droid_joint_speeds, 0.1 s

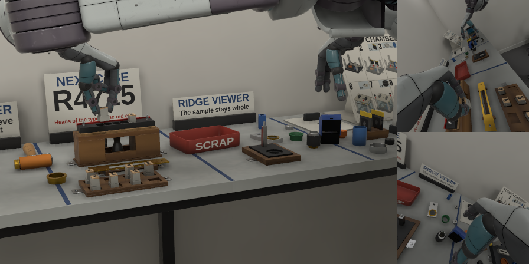R joints 92 34 -79 127 37 -98 84, 601 10 961, 0 0 -100, 100 0 0, 119, tips 21 -14 152, 30 130 154, 6 130 155. L joints -17 80 38 95 119 -70 -68, 527 614 961, 0 -5 -100, -51 86 -4, 4, tips 21 -40 153, 24 -74 155, 9 -55 79. Torso joints 465. Base. Camera -892 609 1240, 96 -15 -24, -16 -99 -1

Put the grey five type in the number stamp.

[-0.01, 0.00, 0.00, 0.00, -0.01, 0.00, 0.00, 0.00, 0.000, 0.000, 0.000, 0.000, 0.000, 0.000, 0.000, 0.000, 0.000, -0.07, -0.17, 0.19, 0.30, -0.72, 0.59, 1.44, 1.00, 0.000, 0.000, 0.000, 0.000, 0.000, 0.000, 0.000, 0.000, 0.000, 0.003, 0.000, 0.000, 0.00]
